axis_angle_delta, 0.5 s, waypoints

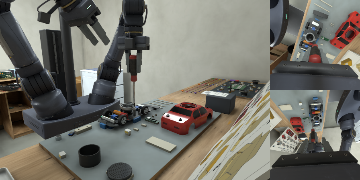R 425 -136 323, 1 67 -74, -100 1 1, 48. L 443 6 220, 0 0 -100, 95 32 0, 29. Base. Camera 882 -495 298, -64 74 -23, 76 65 -1

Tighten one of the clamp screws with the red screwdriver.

right position: 0.0 0.0 0.0
left position: 0.1 -0.1 0.1; rotation: 0.00 0.00 1.00 67.8; gripper: 0.0
base: 0.0 0.0 0.0
